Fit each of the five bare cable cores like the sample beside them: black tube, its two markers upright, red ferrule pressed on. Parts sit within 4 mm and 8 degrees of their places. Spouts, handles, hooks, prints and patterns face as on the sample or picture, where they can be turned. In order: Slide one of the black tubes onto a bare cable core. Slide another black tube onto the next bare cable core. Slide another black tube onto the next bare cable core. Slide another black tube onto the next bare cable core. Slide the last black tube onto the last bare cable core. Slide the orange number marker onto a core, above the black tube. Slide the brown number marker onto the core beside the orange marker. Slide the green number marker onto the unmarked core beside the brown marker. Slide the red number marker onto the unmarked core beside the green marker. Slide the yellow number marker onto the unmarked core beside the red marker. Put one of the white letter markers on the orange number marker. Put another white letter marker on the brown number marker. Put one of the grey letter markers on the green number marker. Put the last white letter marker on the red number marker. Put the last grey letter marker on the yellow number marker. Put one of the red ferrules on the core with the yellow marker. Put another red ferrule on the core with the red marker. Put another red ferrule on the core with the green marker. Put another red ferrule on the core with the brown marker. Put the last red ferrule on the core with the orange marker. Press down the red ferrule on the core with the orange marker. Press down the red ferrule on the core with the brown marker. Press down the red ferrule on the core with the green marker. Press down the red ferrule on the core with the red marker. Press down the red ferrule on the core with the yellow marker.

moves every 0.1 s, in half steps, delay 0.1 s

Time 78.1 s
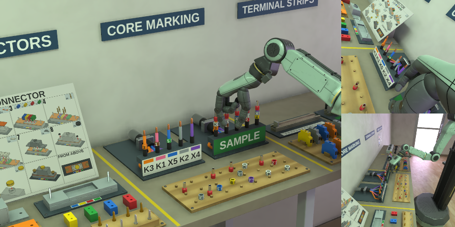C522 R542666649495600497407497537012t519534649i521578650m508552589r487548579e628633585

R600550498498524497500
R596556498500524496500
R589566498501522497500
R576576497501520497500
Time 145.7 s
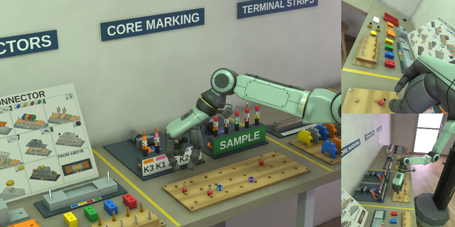C522 R502683608500600493400500491008t519537649i521576650m508553590r486549579e609628583

R502542499
R500526500
R500510500
R500502500
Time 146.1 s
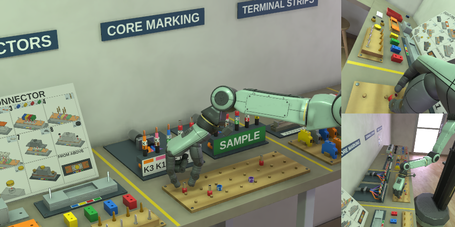C522 R502693607501600493400500491008t519537649i521576650m508553590r486549579e609628582

hold
R500500500
Rt500501500i500498500
Rt500505500i500495500
R502502499
Rt500504500i501495500
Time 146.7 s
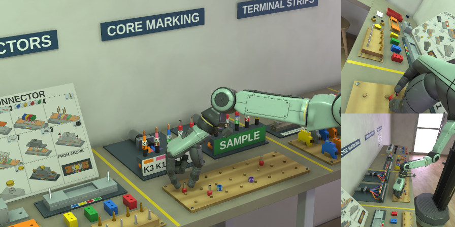C522 R502693607500600493400500491006t520538649i521574650m508553590r486549579e610628582

Rt500504500i501495500
Rt500504500i501495500
R500498500t500504500i501495500
R500490500t500501499i500498499
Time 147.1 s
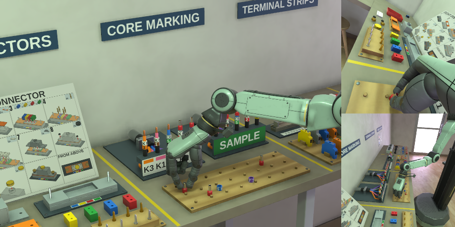C522 R503693607500600493400500491000t520543649i522568651m508553590r486549579e610628582

R500478500t501505498i501494498m500500498r500500499
R498456501t501509497i501491496m500499496r500500496
R498434504t501510497i501491497
R496414517i501491497m500500496r500500496
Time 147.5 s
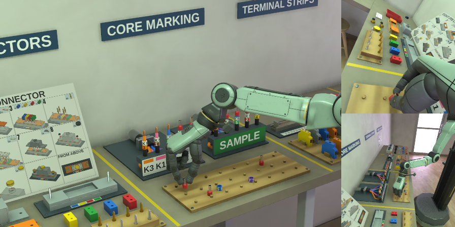C522 R502688607500600493400500491000t520543648i522567650m508552588r486549578e610628582

R495404529m500500496r500500497
R489404547m500500496r500500497
R483412563m500500496r500501497
R478428578
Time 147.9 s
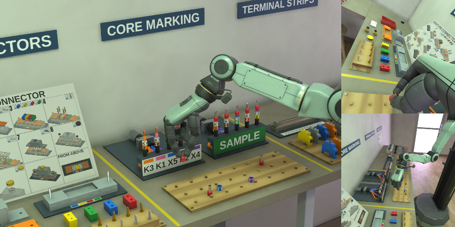C522 R501668613500600494400499491000t519544648i522567650m508552583r486549573e606626586

R477446590m500500496r500501497
R473462600
R474478601m500500497r500501497
R477496590
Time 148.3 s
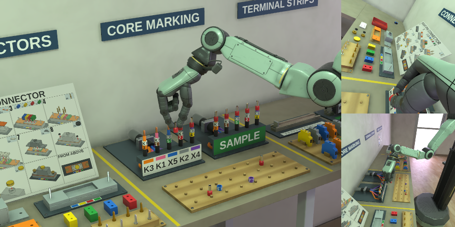C522 R496656632500600493400500491000t519544648i522567650m508552578r486550570e596617598

R482508573m500501498r500501498
R487510551
R492508529
R498506511
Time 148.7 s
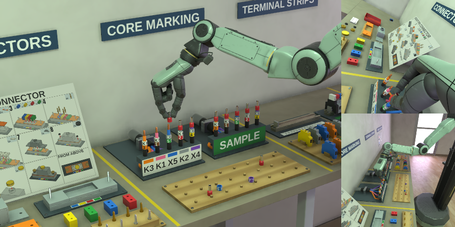C522 R492656649501600493400500491000t519544648i522567650m508553576r486551568e589607609

hold
hold
R500500500
R500502500
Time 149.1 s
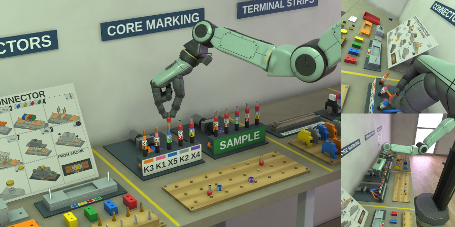C522 R491657650500600493400500491000t519544648i522567650m508553576r486551567e589606610

R500508500499500506500
R500516500499500510500
R503528501
R501536502499500503500
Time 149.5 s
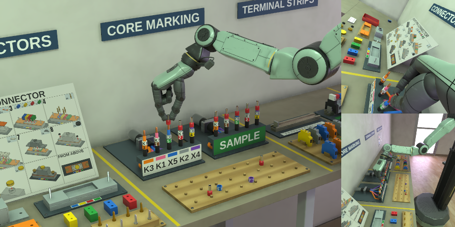C522 R491659650496600493400495491000t519544648i522567650m508553576r486551567e590608609

R500534500
R500522500
R500510500
hold
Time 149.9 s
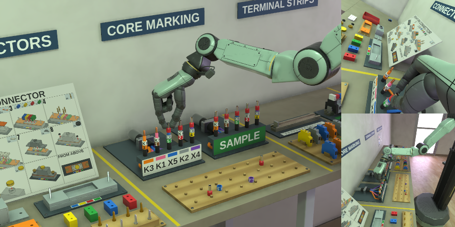C522 R491666651496600492401495491000t519544648i522566650m508553576r486551567e591608609

hold
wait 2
R500502500t501505499i501495499
Rt500501500i500499500
Rt500499500i500501500
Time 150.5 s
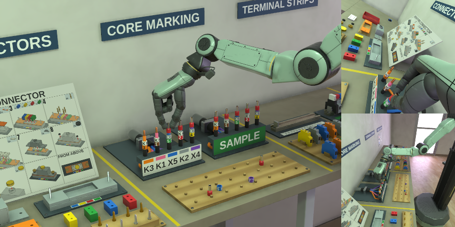C522 R491666651496600493401495491000t519544648i522567650m508553576r486551567e591608609

hold
Rt500499500i500501500
Rt500499500i500501500
R500490500t500495500i499506500m500500501r500500501
R502480496t501493500i499508500m500497504r500498506
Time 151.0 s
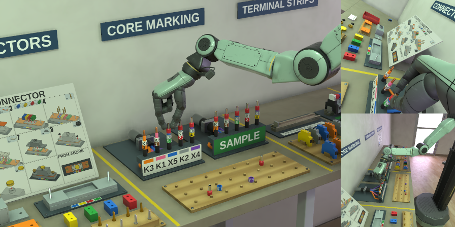C522 R491666651496600493401495491000t519542648i522568650m508553576r486551567e591608609

R509472485t501495500i499506500m500499508r500499506
R519472467t500498500m500499506r500499506
R533484444501500497500m500500504r500499506
R546500423m500500503r500499506
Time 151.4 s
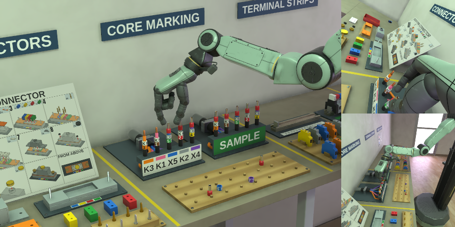C522 R493661647495600493401495491008t520536648i521576650m508552583r486550573e593612606

R553514412r500499504
R554524409498500497500m500500503
R552532410m500500503
R552540413500498496500r500500501
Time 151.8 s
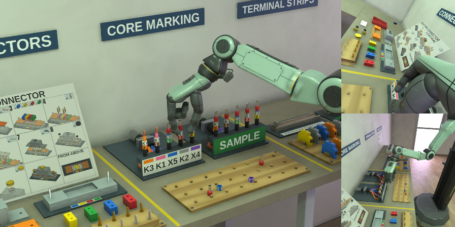C522 R504663629497600493400496492008t519536648i521576650m508551586r486549579e605624593

R549550417m500501502
R547556421500500496500m500501502
R540568432
R531576445
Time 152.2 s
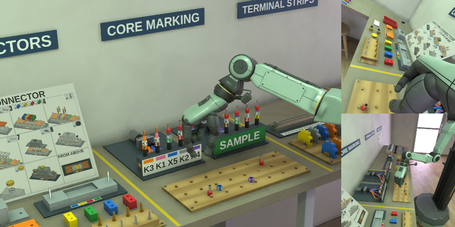C522 R515673611499600494400499491008t519536648i521576650m508552588r486549580e619632580

R519576467
R509568487499500498500
R503550498
R500530500
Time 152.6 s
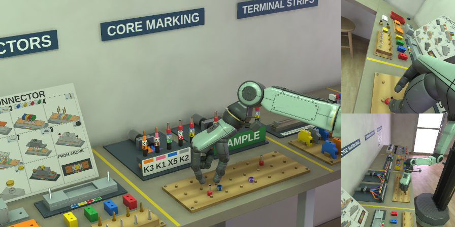C522 R520689603501600493400500491008t519536648i521576650m508552589r486549580e626634575

R500512500
hold
hold
hold
